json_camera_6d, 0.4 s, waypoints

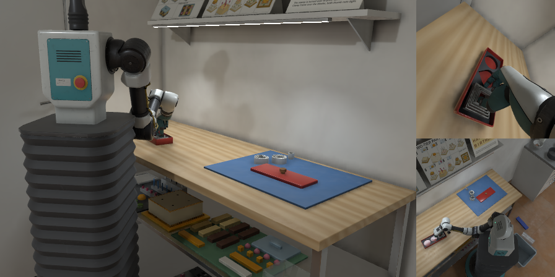R -244 -13 1950, -2 97 25, -47 -23 85, 15, tips 15 27 124, 15 70 125, 6 45 71, -10 41 62, -21 39 57. Base. Camera 500, 1 -97 -25
{"arm": {"position": [-0.244, -0.013, 1.950], "rotation": [-0.882, 0.104, -0.459, -0.470, -0.227, 0.853], "gripper": 0.015, "thumb": [0.015, 0.027, 0.124], "index": [0.015, 0.070, 0.125], "middle": [0.006, 0.045, 0.071], "ring": [-0.010, 0.041, 0.062], "little": [-0.021, 0.039, 0.057]}, "base": [0.000, 0.000, 0.000]}

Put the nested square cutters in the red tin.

{"arm": {"position": [-0.243, -0.013, 1.948], "rotation": [-0.882, 0.104, -0.459, -0.470, -0.225, 0.853], "gripper": 0.021, "thumb": [0.014, 0.023, 0.124], "index": [0.015, 0.072, 0.125], "middle": [0.006, 0.044, 0.073], "ring": [-0.010, 0.041, 0.065], "little": [-0.021, 0.039, 0.060]}, "base": [0.000, 0.000, 0.001]}
